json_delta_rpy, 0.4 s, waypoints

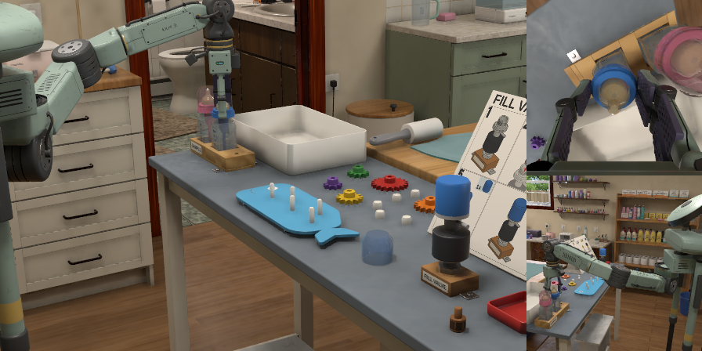R 824 93 135, 0 0 -100, 67 75 0, 56. Base. Camera -526 -1540 642, 64 71 -31, 73 -68 -3

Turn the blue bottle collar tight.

{"arm": {"position": {"x": 0.5, "y": 0.6, "z": -0.3}, "rotation": {"roll": 0.1, "pitch": -0.2, "yaw": -50.8}, "grip": 0.42}, "base": {"forward": -0.1, "left": -0.1, "turn_left": 0.0}}
